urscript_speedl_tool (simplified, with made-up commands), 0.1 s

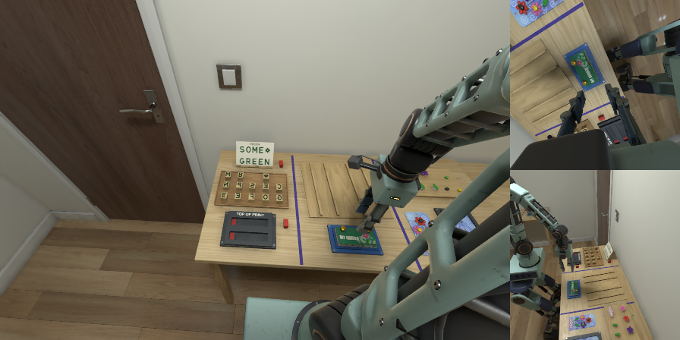R 290 504 288, -1 100 -1, -26 -1 -97, 49. Base. Camera 682, 0 74 67, 100 0 0

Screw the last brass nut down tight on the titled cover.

halt
